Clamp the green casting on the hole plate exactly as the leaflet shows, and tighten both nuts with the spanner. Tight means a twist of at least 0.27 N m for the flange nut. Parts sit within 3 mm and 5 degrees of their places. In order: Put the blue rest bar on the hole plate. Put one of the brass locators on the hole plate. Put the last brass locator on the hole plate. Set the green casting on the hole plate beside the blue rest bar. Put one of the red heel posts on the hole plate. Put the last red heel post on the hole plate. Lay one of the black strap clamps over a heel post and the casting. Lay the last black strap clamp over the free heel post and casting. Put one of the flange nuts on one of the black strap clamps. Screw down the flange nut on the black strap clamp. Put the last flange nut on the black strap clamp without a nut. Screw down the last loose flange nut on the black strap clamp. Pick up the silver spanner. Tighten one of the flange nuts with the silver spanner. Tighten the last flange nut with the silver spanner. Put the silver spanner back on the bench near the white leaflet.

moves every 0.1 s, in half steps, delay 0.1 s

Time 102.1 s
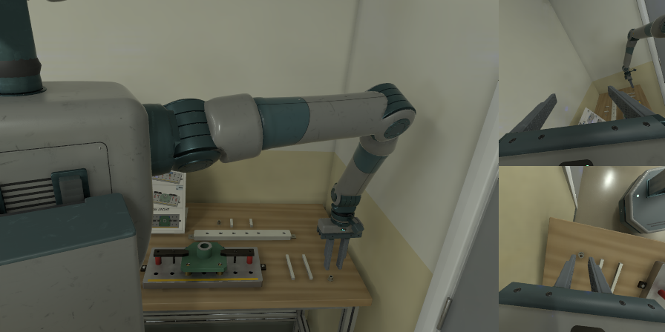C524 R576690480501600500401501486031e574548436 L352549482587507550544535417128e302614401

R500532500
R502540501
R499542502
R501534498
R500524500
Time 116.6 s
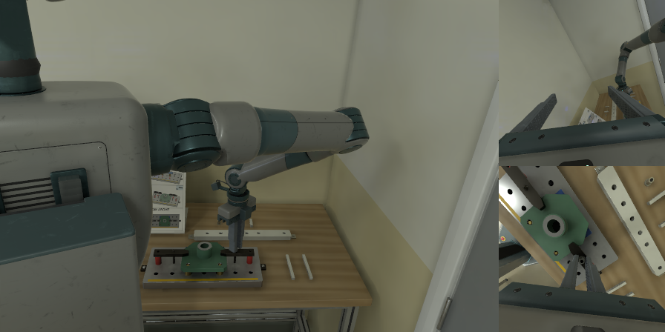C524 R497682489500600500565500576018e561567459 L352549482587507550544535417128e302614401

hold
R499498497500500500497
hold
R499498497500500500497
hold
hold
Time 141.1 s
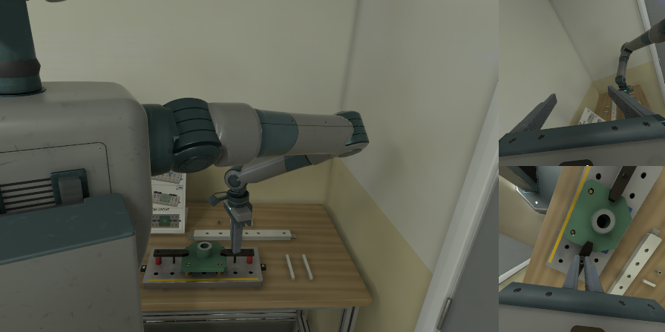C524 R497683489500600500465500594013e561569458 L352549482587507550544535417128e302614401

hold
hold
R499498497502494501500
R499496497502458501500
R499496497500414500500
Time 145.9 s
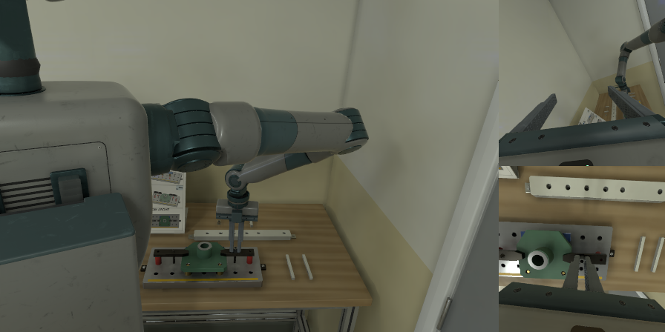C524 R497683489499600500597501476013e561568459 L352549482587507550544535417128e302614401

R501498498500638500500
R501498498501636498500e496500507
R501498498500636500500
R501498498500636500500
R501498498500636500500
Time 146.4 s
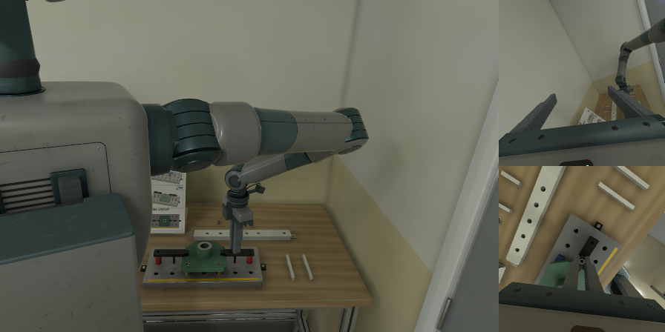C524 R497683489499600501525501403013e561568459 L352549482587507550544535417128e302614401

R501498498498636499500
R501498498498638499500
R501498498498638499500
R501498498500638500500
R499498497500636500500
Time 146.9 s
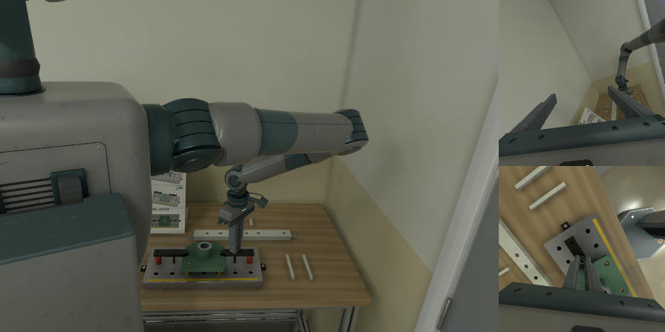C524 R497684489500600500435500424013e561568459 L352549482587507550544535417128e302614401

R499498497500636500500
R499498497500636500500
R499498497500636500500
R499498497500636500500
R499498497500638500500e497500505
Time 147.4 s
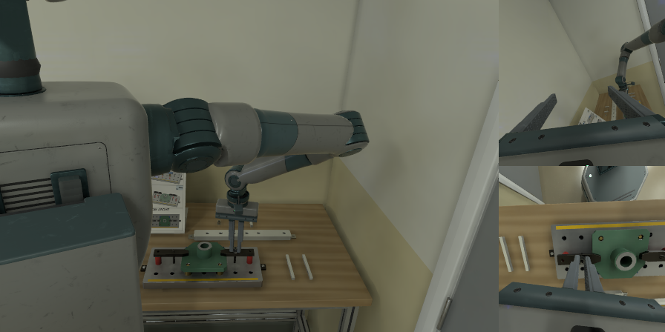C524 R497684489500600501402500521013e561569458 L352549482587507550544535417128e302614401

R499498497500638500500
R499498497500634500500
R499498497500622500500
R499498497500606500500
R499498497500580500500
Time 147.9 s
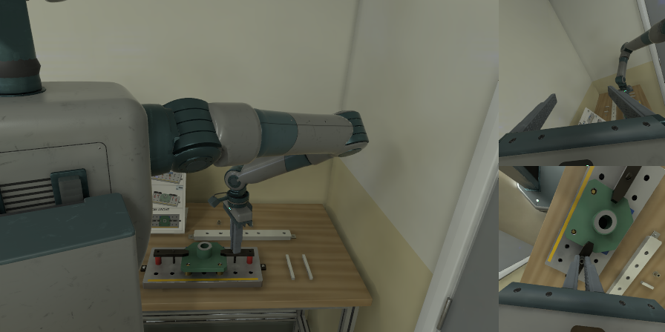C524 R497684489500600500467500594013e561569458 L352549482587507550544535417128e302614401

R499498497502558501500
R499498497502532501500
R499498497500514500506
R499498497500504500500
hold
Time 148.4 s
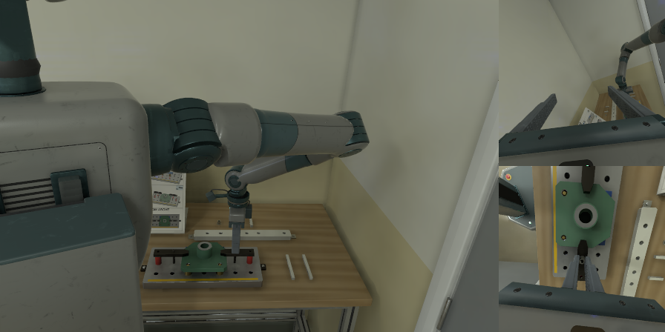C524 R497684489500600500500500600014e561569458 L352549482587507550544535417128e302614401

hold
hold
hold
R499498497500500500515
R499498497500500500509
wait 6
R499484497
R497470501500496500500
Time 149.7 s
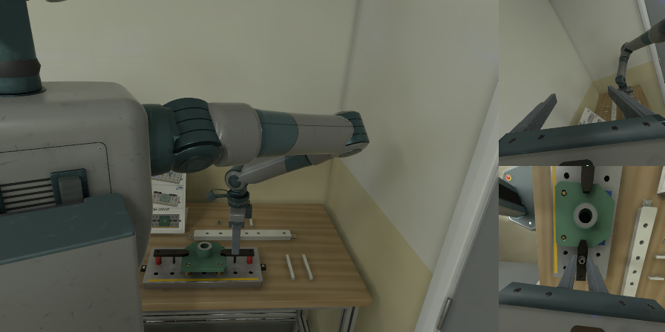C524 R497684489500600500500500600023e561569458 L352549482587507550544535417128e302614401

R491460521500472500500
R487462542500446500500
R481474562500426500500
R478486574500418500506
R474494579500416500500
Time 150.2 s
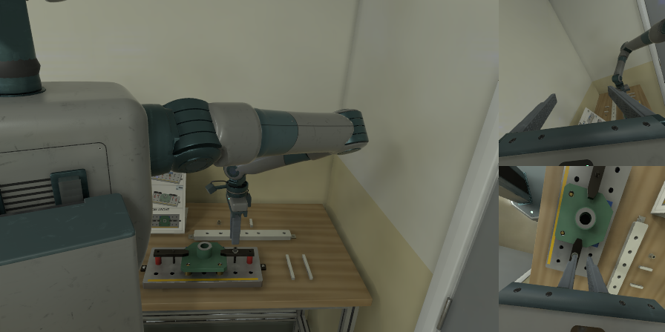C524 R495677495500600500473500596023e560568459 L352549482587507550544535417128e302614401

R476496580500416500504e461524541
R474496579503416499500
R476496580503416499506
R475498577503416499500
R476498580500416500500
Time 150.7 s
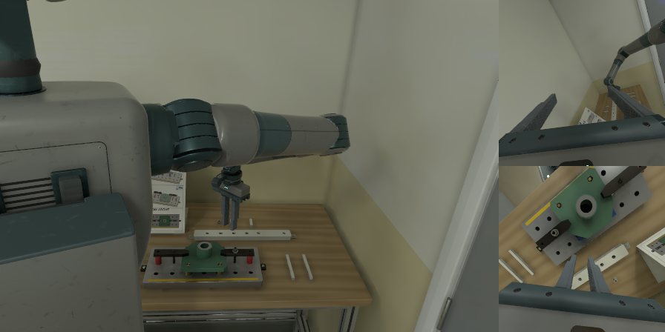C524 R490677514500600500420500560029e552574467 L352549482587507550544535417128e302614401

R476496580500414500500
R476496580501414498500
R474498579503416499500
R474500579503416499505e437518545
R476504580503416499500e435514544
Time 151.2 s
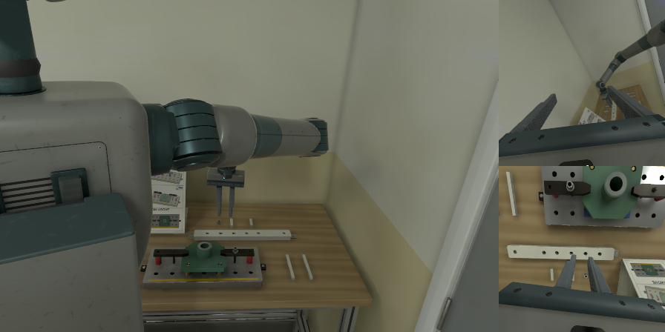C524 R485677533500600499400500497029e541579476 L352549482587507550544535417128e302614401

R477510578503414499497
R478522574503416499500
R479534565503416499500
R484544549503424499500
R491546532503434499500
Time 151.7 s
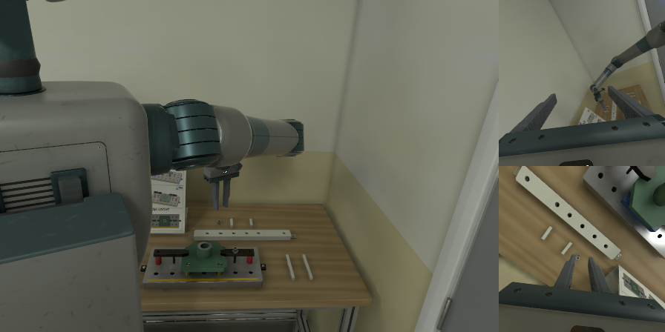C524 R480681551499600499423499436031e527584485 L352549482587507550544535417128e302614401

R495540516503450499500
R499530504501466498500
R500516500501482498500
hold
hold
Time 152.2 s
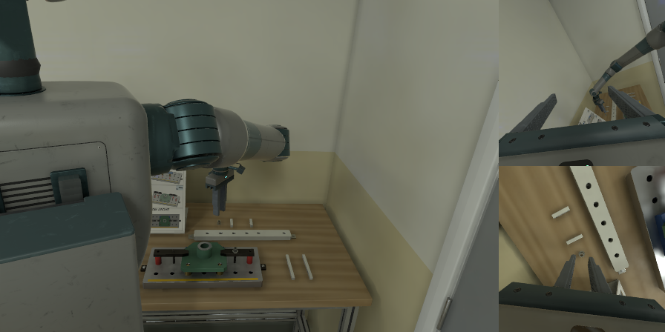C524 R479689555500600499451499413031e519589488 L352549482587507550544535417128e302614401

hold
R499506497502500501500
R501516496502498501500
R501532496
R499540497503496499500
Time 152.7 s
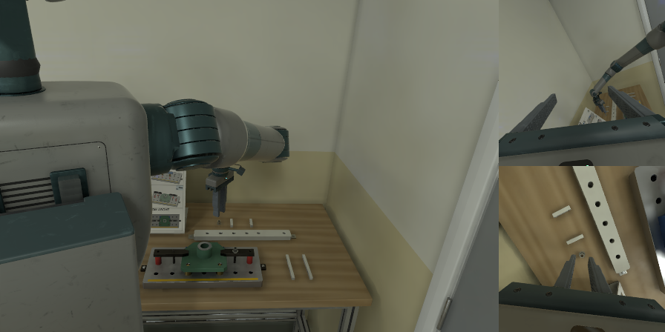C524 R479691555500600500452500412031e519589487 L352549482587507550544535417128e302614401

R499540497
R499532497
R499524497500500500500
R499516497
R499508497
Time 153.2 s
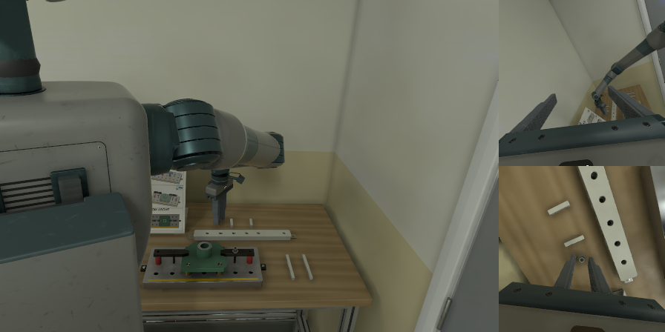C524 R478700555500600501454501411031e515594487 L352549482587507550544535417128e302614401

hold
R499498497
R499496497500500500497
R499496497500500500497
R499496497500500500497
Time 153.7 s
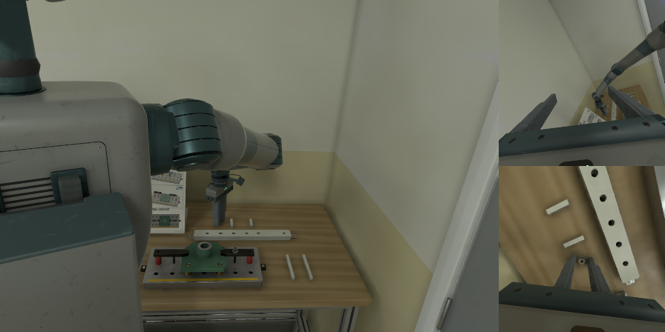C524 R479701555500600500453500411028e514595487 L352549482587507550544535417128e302614401

hold
R499496497500500500497
hold
R499496497500500500497
hold
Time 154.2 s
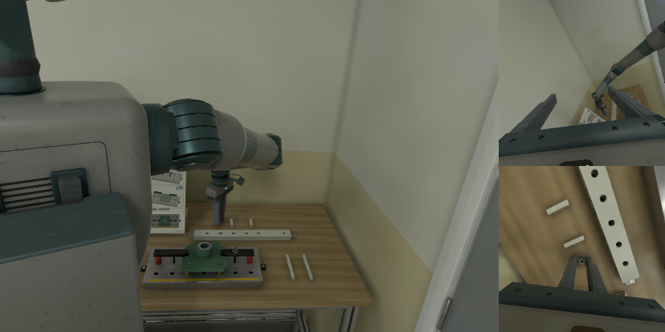C524 R479701556500600500453500411022e514595487 L352549482587507550544535417128e302614401

R499498497501500498497
hold
R498498496502500501497
hold
R501496496500500500497
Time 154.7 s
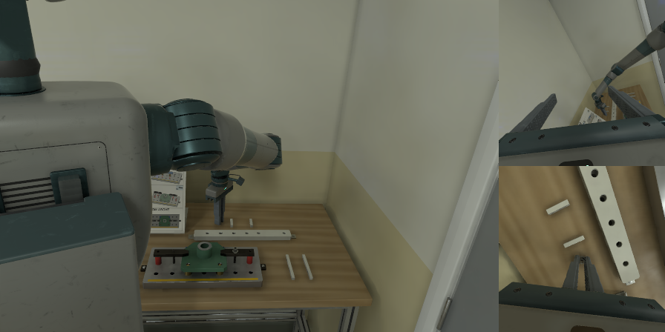C524 R478701556500600501454501411013e514595487 L352549482587507550544535417128e302614401

hold
R499496497500500500497
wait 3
R499496497500500500497
R499494497
R499484497500496500500
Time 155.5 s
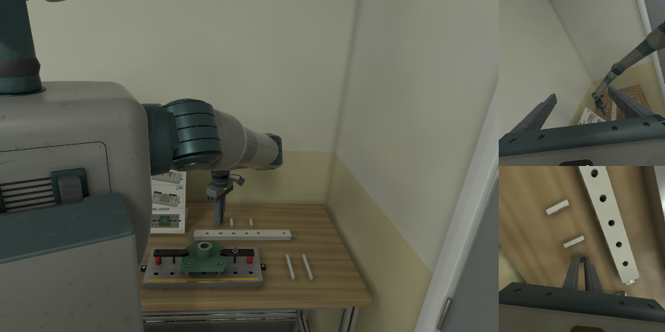C524 R479701555500600500453500412013e515595487 L352549482587507550544535417128e302614401

R498472496501490498500e503482507
R499458494501474498500
R498448492500458500500
R496438485500444500500
R493434478500436500500
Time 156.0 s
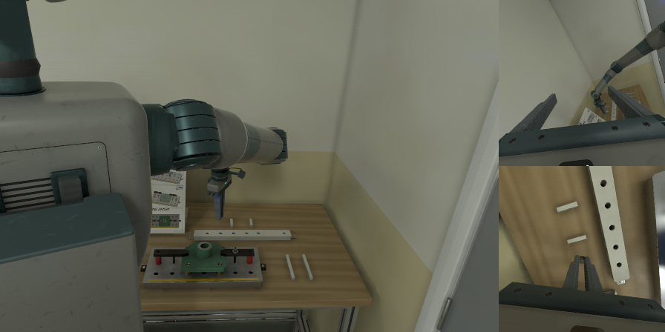C524 R478694555500600501471501404013e518591488 L352549482587507550544535417128e302614401

R488434471500432500500
R484438463500430500500
R480446453498430499500
R477452449498432499500e522472495
R475460443498432499500e521474494
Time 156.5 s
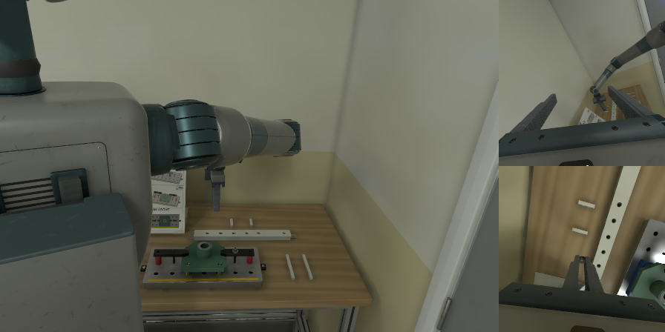C524 R475679547500600501529501404013e528582485 L352549482587507550544535417128e302614401

R473466439499432502500e522478493
R475474436499432502500
R474480435500432500500
R472486434498432499500
R470490432498432499500
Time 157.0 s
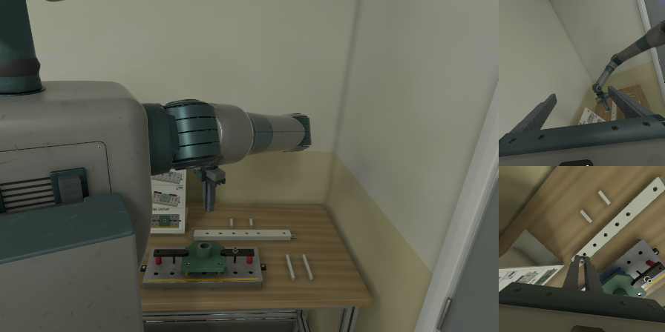C524 R469674534500600501571501429013e532578483 L352549482587507549544535417128e302614401

R470492432498432499500
R471494431500432500500
R470496432500432500500
R471498431497432501500
R470498432498430499500
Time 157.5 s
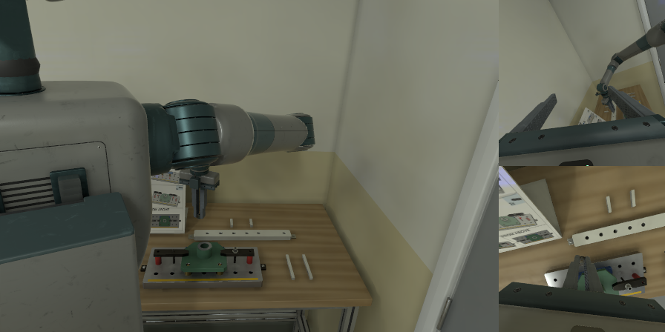C524 R462673518500600501598500481013e534578482 L352549482587507550544535417128e302614401

R470498432498430499500e494498506
R470498432500432500500e490498508
R470498432500432500500
R470498432500432500500
R472498434498432499500
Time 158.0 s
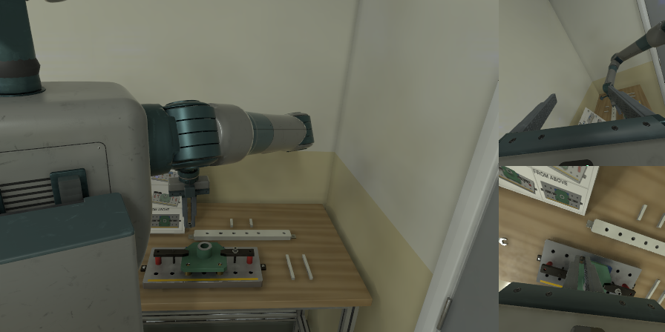C524 R456673505500600501595500530013e533578483 L352549482587507550544535417128e302614401

R472498434498432499500
R470500432498432499500
R470502432499432502500
R474508435500434500500
R479520445500442500500
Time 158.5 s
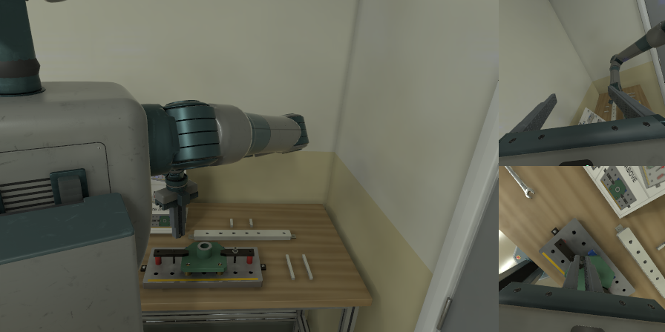C524 R449674491500600501566499575013e530580485 L352549482587507550544535417128e302614401

R484528463498452499500
R492530480498470499500
R497524491
R499514494
hold
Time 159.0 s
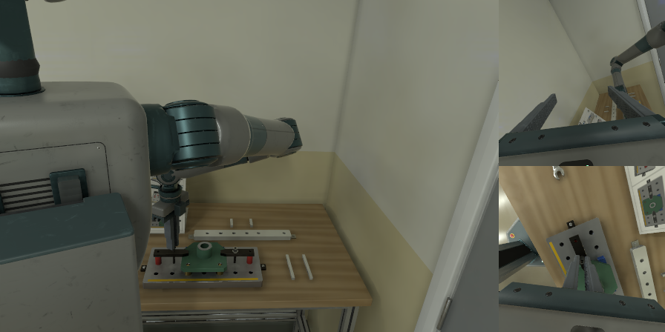C524 R446680485501600500543500590013e526583486 L352549482587507550544535417128e302614401

hold
R501498498
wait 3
R501500498
R501504498
R501508498
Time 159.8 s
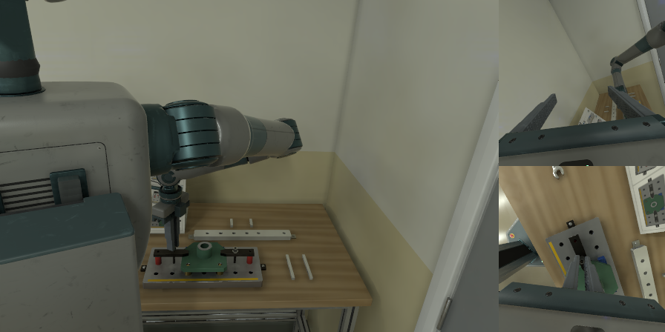C524 R447681485501600500543500590013e526584486 L352549482587507550544535417128e302614401

R500508500
R500506500
hold
hold
hold
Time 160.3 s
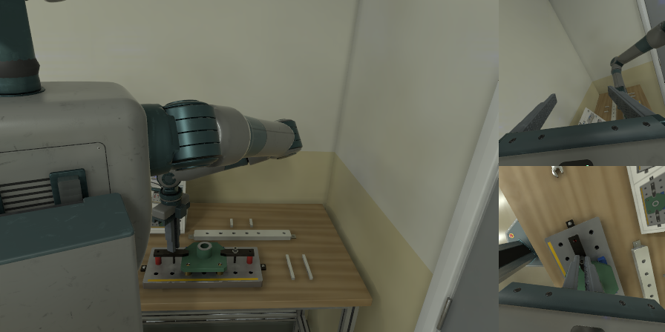C524 R447682485501600500543500590013e526584486 L352549481587507550544535417128e302614401

R498502499500548500500
R498502499502598501500e502514494
R500502500501630503500
R500502500501638503500
R500502500500640500500
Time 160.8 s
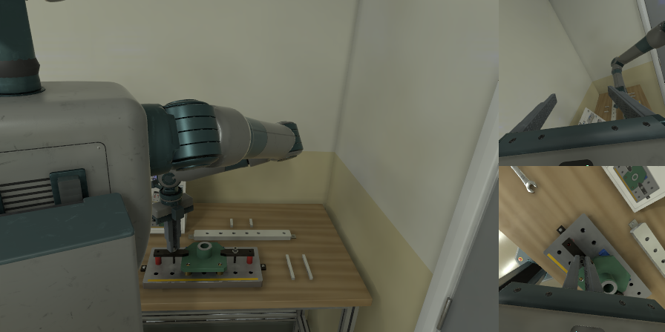C524 R447682485500600500579500561013e527586485 L352549482587507550544535417128e302614401

R500502500500642500500
R499502502500640500500
R501502503500640500500
R502502501500640500500e503522488
R502502501500642500500
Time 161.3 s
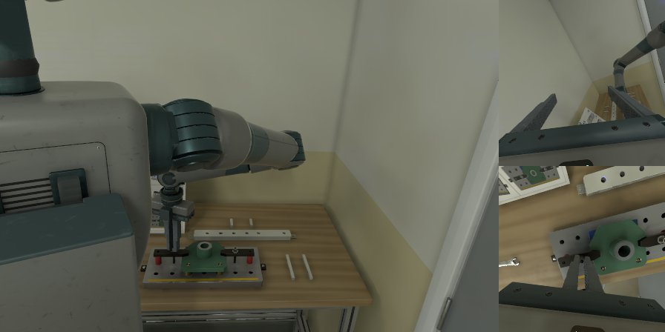C524 R447682485499600500586500449013e529592480 L352549481587507550544535417128e302614401

R502502501500642500500
R502502501500640500500
R502502501500640500500
R503502499500640500500
R503502499500640500500e502524487
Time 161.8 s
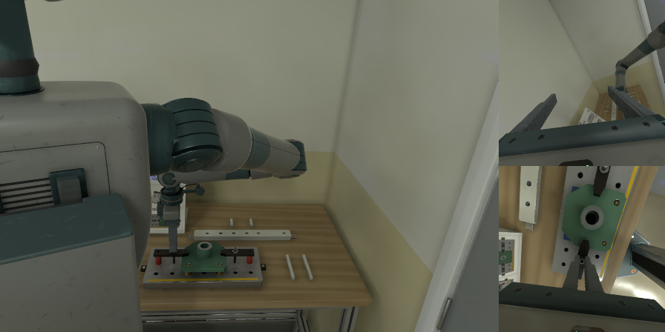C524 R447682485499600500494500400013e531598477 L352549481587507550544535417128e302614401

R503502499500640500500
R503502499500640500500
R503502499500642500500
R504502498500642500500
R504502498500640500500
